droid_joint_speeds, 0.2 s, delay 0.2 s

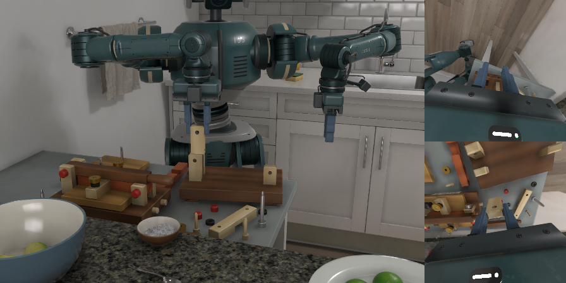R joints 100 29 -90 96 -80 95 -97, 458 -95 210, -1 0 -100, 27 96 0, 33. L joints 107 58 -105 111 99 -87 -52, 423 255 167, 0 0 -100, 97 -24 0, 29. Torso joints 405. Base. Camera 1574 -176 543, -95 10 -31, 11 99 -1

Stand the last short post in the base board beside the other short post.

[-0.05, -0.59, -0.01, -0.12, -0.03, -0.14, 0.42, 1.00, 0.09, 0.23, -0.10, -0.02, -0.06, -0.02, -0.25, 0.73, 0.004, 0.000, 0.000, 0.00]
